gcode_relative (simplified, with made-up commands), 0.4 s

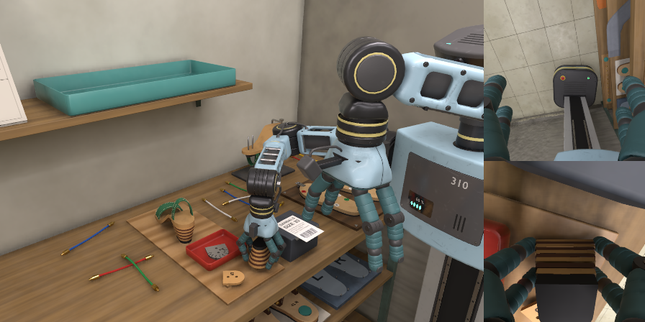R 388 -290 32, 0 0 -100, -50 86 0, 53, tips 18 -34 131, 19 35 131, -19 33 131, -19 -32 131. L 504 108 375, 0 0 -100, 0 -100 0, 112, tips 19 66 131, 19 -66 131, -19 -66 131, -19 66 131. Base. Camera 859 436 675, -46 -80 -39, -87 50 0

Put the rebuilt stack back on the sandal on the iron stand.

T1 G91 G1 X-1.7 Y-15.8 Z54.2 A0.0 B0.0 C-0.5 S38.0
